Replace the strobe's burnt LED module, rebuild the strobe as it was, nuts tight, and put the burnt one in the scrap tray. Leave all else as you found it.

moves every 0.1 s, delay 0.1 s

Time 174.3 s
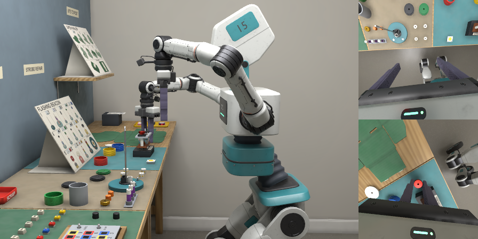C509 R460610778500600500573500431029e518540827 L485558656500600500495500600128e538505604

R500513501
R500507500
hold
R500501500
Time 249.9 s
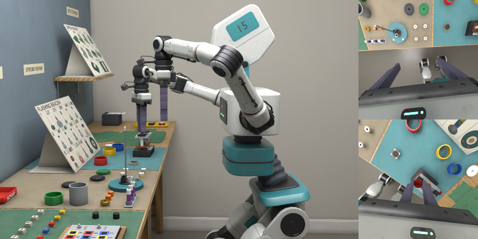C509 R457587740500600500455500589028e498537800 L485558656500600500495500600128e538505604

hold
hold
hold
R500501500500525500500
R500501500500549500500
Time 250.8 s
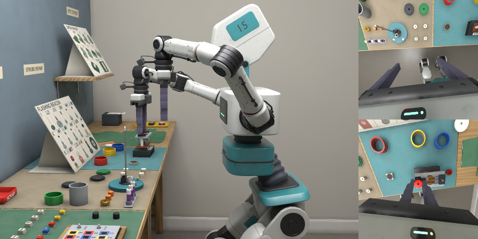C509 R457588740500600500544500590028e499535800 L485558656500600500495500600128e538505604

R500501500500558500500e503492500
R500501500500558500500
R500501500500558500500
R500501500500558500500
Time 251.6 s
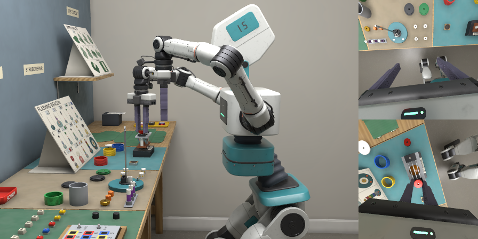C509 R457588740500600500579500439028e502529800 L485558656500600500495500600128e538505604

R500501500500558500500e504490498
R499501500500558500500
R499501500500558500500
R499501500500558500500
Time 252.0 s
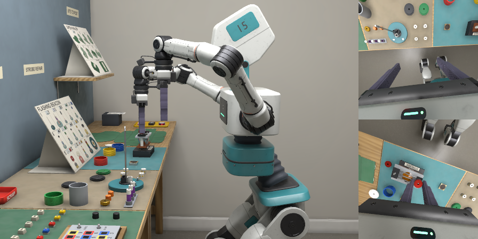C509 R457588740500600500503500400028e503525799 L485558656500600500495500600128e538505604

R500501500500558500500e504489497
R500501500500558500500
R500501500500558500500
R500501501500558500500
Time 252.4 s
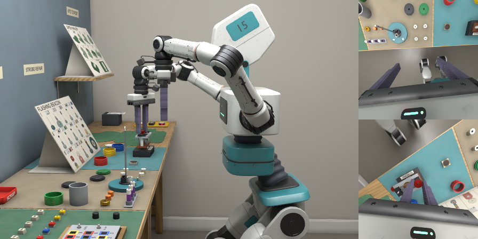C509 R457588740500600500418500443028e505520797 L485558656500600500495500600128e538505604

R500501501500558500500e506487494
R500501501500554500513
R500501501501534500500
hold
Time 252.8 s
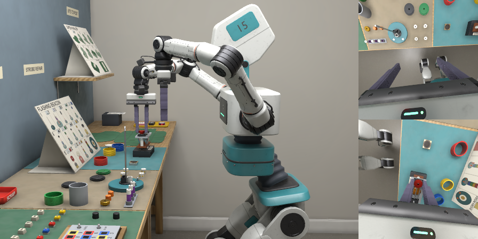C509 R457588740500600500400500510028e507516796 L485558656500600500495500600128e538505604

hold
hold
hold
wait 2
R500500499500476500500
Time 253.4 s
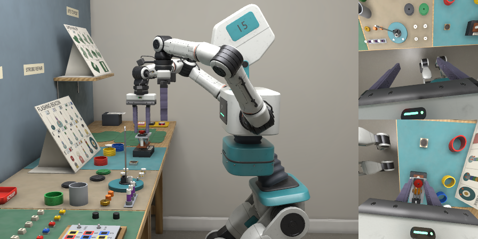C509 R457588740500600501401500514041e507515795 L485558656500600500495500600128e538505604

R500500499499451500500
R500500500499443500500
R499500501500442500500
R500500500500442500500
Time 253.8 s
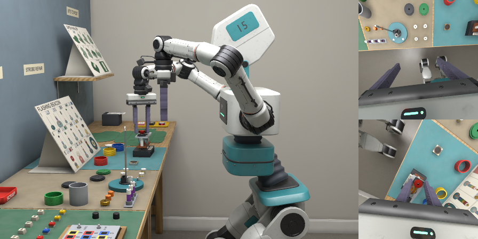C509 R457588740500600500415500447041e505520798 L485558656500600500495500600128e538505604

R500500500500442500500e496508502
R500500500500442500500
R500500500500442500500
R500500500500442500500
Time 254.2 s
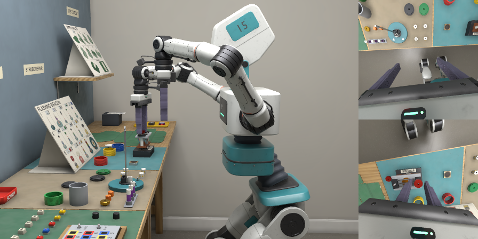C509 R457588740500600500488500401041e503525799 L485558656500600500495500600128e538505604

R500500500500442500500
R500500500500442500500e498506502
R500500500500442500500
R500500499500442500500
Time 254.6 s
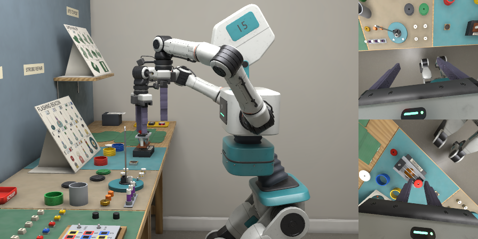C509 R457588740500600500561500421041e502527800 L485558656500600500495500600128e538505604

R500500500500442500500
R500500500500442500500
R500500500500442500500e498505500
R500500500500442499500
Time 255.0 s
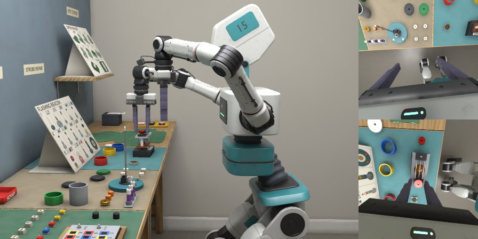C509 R457588740500600500600500497041e500531800 L485558656500600500495500600128e538505604

R500500500500442500500
R500500500500442500500
R500500500500442500500
R500500500500442500500e498504499
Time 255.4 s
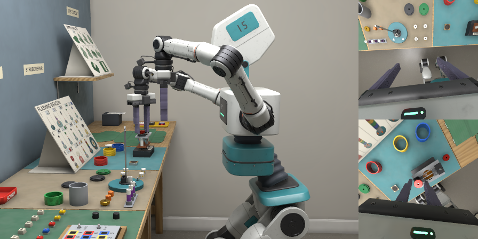C509 R457588740500600500565500576041e499534800 L485558656500600500495500600128e538505604

R500501500500443500500
R500500500500443500500
R500500500500446500460
R500500500500466500500
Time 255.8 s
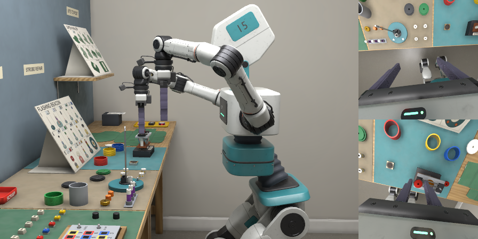C509 R457588740500600500473500596041e498538800 L485558656500600500495500600128e538505604

hold
hold
R500500500501500500500
hold
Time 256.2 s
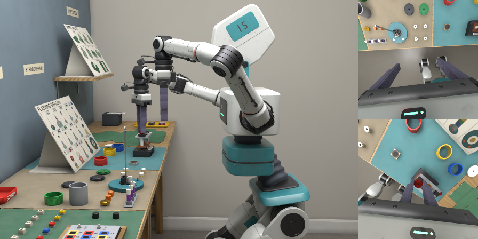C509 R457588740500600499455501589028e498538800 L485558656500600500495500600128e538505604

hold
hold
R500500500500525501500e502494501
R500500500500549501500
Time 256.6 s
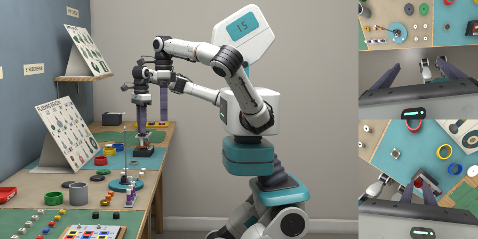C509 R457588740500600500459500591028e498538800 L485558656500600500495500600128e538505604

R500501500500557500500
R500501500500558500500
R500501500500558500500e502492499
R500501500500558500500
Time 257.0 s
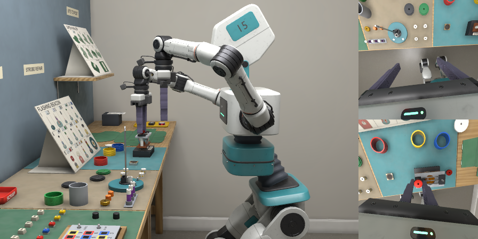C509 R457588740500600500544500590028e499536800 L485558656500600500495500600128e538505604

R500501500500558500500
R500501500500558500500
R500501500500558500500
R500501500500558500500e503491499
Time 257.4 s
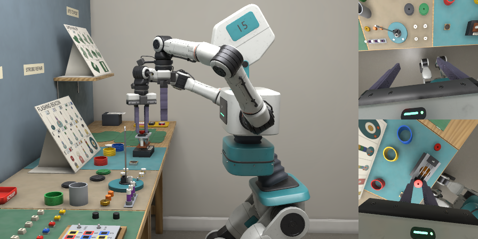C509 R457588740500600500597500523028e500533800 L485558656500600500495500600128e538505604

R500501500500558500500
R500501500500558500500
R500501500500558500500
R500501500500558500500e504490498
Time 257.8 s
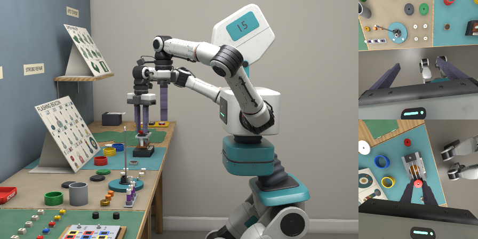C509 R457588740500600500580500439028e501529800 L485558656500600500495500600128e538505604

R500501500500558500500
R500501500500558500500
R500501500500558500500
R500501500500558500500
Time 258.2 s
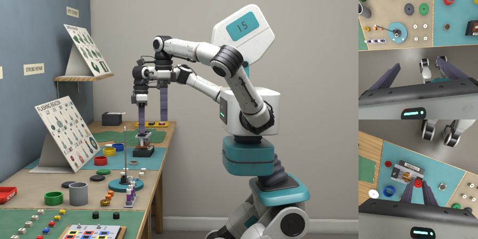C509 R457588740500600500503500400028e503525799 L485558656500600500495500600128e538505604

R500501500500558500500e505489497
R500501500500558500500
R500501500500558500500
R500501500500558500500
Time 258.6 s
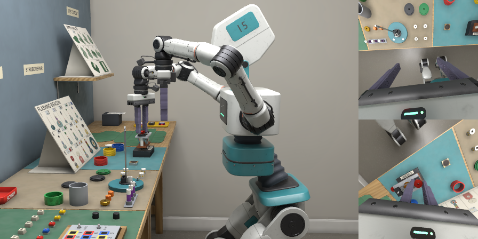C509 R457588740500600500425500434028e505521798 L485558656500600500495500600128e538505604

R500501500500558500500
R500501500500554500513e505488494
R500501500500534500500
hold
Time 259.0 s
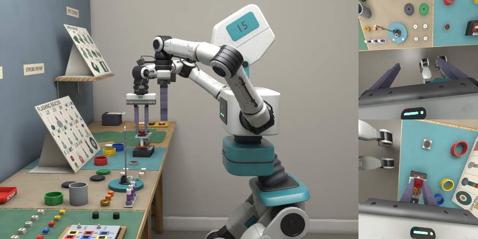C509 R457588740500600500401500513028e507516796 L485558656500600500495500600128e538505604

hold
hold
hold
R500500500500475500500
R500500500500451500500
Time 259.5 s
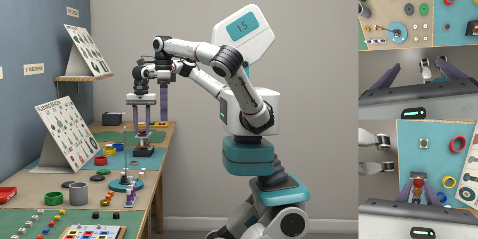C509 R457588740500600500401500514041e507516796 L485558656500600500495500600128e538505604

R499500500500443500500
R499500500500442500500
R500500500500442500500
R500500500500442500500e497507503
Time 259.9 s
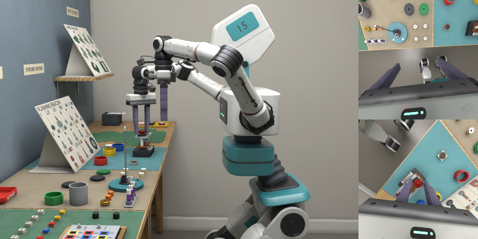C509 R457588740500600500422500438041e504521798 L485558656500600500495500600128e538505604

R500500500500442500500
R500500500500442500500
R500500500500442500500
R500500500499442500500
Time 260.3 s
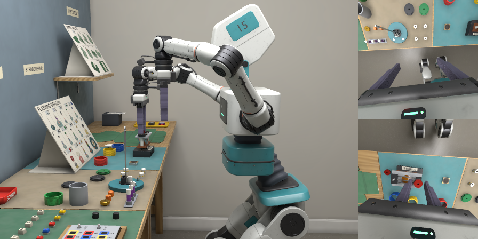C509 R457588740500600500499500400041e503525799 L485558656500600500495500600128e538505604

R500500500499442500500e498507502
R500500500500442500500
R500499500500442500500
R500500500500443500500
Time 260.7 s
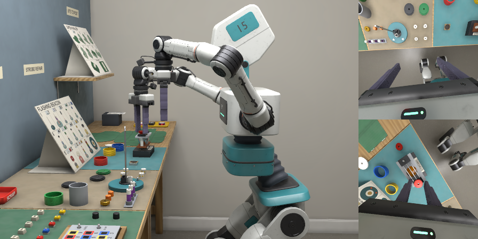C509 R457588740500600500577500436041e501529800 L485558656500600500495500600128e538505604

R500501500500443500500
R500500500500442500500e498505501
R500500500500442500500
R500500500500442500500
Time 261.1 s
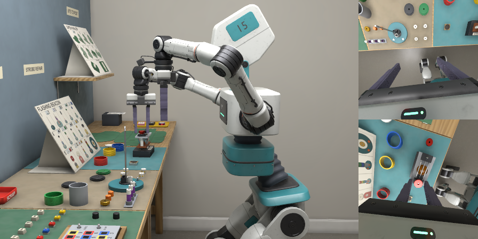C509 R457588740500600500598500519041e500532800 L485558656500600500495500600128e538505604

R500501500500442500500
R500500500500442500500
R500500500500442500500e499502499
R500500500500442500500
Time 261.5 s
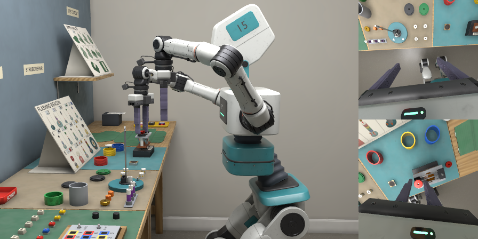C509 R457588740500600500547500588041e499536800 L485558656500600500495500600128e538505604

R500500500500442500500
R500500500501446500460
R500500500501467500500
R500500500500488500500
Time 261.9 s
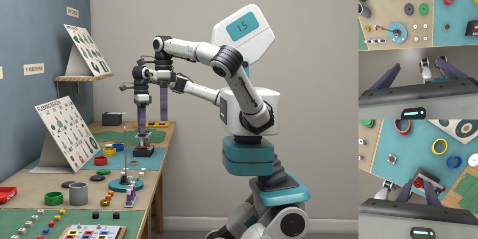C509 R456588740500600500464500593041e498538800 L485558656500600500495500600128e538505604

R500500500
hold
hold
R500500500500525500500
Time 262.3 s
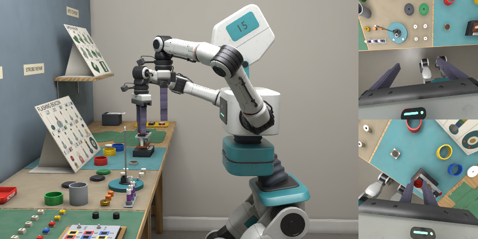C509 R457588740500600500454500589028e498538800 L485558656500600500495500600128e538505604

R500500500500550500500
R500500500500558500500e503492501
R500500500500558500500
R500500500500558500500
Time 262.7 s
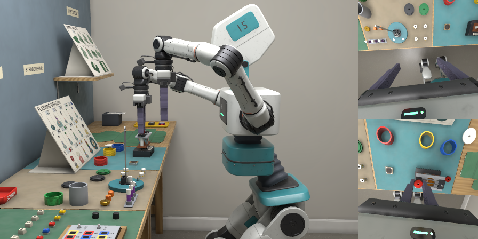C509 R457588740500600500533500594028e499535800 L485558656500600500495500600128e538505604

R500500500500558500500
R500500500500558500500
R500500500500558500500e503491499
R500500500500558500500
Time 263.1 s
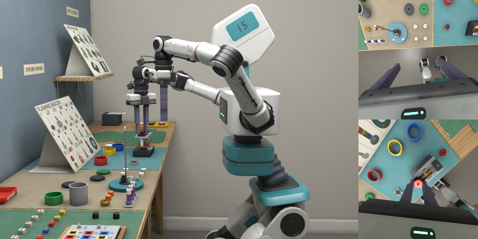C509 R457588740500600500590500544028e499534800 L485558656500600500495500600128e538505604

R500500500500558500500
R500500500500558500500
R500500500500558500500e503491499
R500500500500558500500
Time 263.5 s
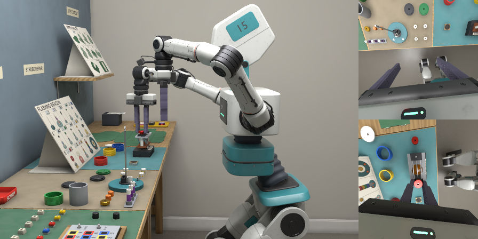C509 R457588740500600500591500458028e501531800 L485558656500600500495500600128e538505604

R499500500500558500500
R499500500500558500500
R499500500500558500500e504490497
R499501500500558500500
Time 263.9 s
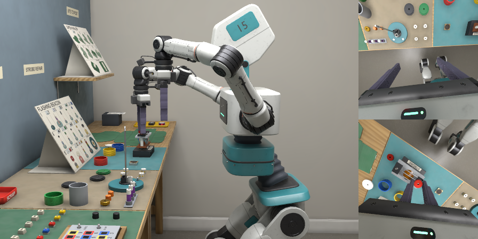C509 R457588740500600500525500403028e502527800 L485558656500600500495500600128e538505604

R499501500500558500500
R499501500500558500500
R499501500500558500500e505488496
R499501500501558500500
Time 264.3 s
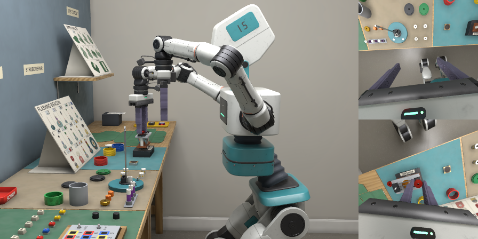C509 R457588740500600499432500426028e504521798 L485558656500600500495500600128e538505604

R499501500501558500500
R500501500500558500500
R500501500500554500513
R500501500501534500500
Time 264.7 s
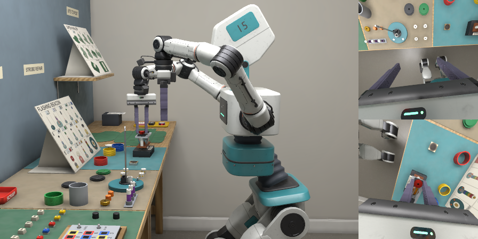C509 R457588740500600500400500494028e506518797 L485558656500600500495500600128e538505604

hold
hold
hold
hold
hold
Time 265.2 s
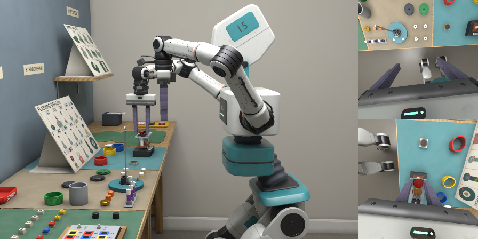C509 R457588740500600500401500514041e506517796 L485558656500600500495500600128e538505604

hold
R500500500500476500500
R500500500499451500500
R499500501499443500500e496509505
R500500501500442500500
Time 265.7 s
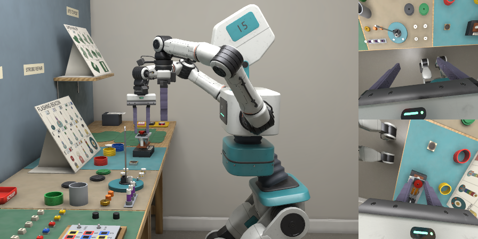C509 R457588740500600500406500467041e505520797 L485558656500600500495500600128e538505604

R500499500500442500500
R500500500500442500500
R500500500500442500500
R500500500500442500500
